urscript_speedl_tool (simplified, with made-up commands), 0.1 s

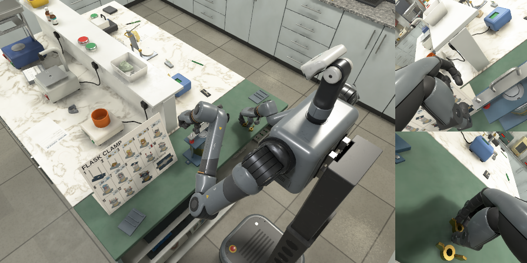R 264 1263 1085, 0 100 1, -73 -1 68, 15, tips 16 29 124, 25 62 125, 6 61 125, -13 40 67. L -34 1024 853, 1 100 -2, 71 -2 -71, 19, tips 17 -22 108, 26 -71 109, 6 -44 74, -13 -40 66. Base. Camera 2180, 0 78 63, 100 0 0

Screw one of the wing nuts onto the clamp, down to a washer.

right: speedl(in_tool([0.000, 0.000, 0.000, 0.00, 0.00, 0.00]), a=5)
right: rq_move(255)
right: set_thumb([0.009, 0.037, -0.018])
right: set_index([0.007, -0.006, -0.012])
right: set_middle([0.000, -0.019, -0.015])
right: set_ring([0.000, 0.000, -0.015])
left: speedl(in_tool([0.000, -0.003, -0.009, 0.00, 0.00, 0.00]), a=5)
left: rq_move(203)
left: set_thumb([0.000, 0.000, 0.000])
left: set_index([0.000, 0.000, 0.000])
left: set_middle([0.000, 0.000, 0.000])
left: set_ring([0.000, 0.000, 0.000])
set_base([0.000, 0.000, 0.00])
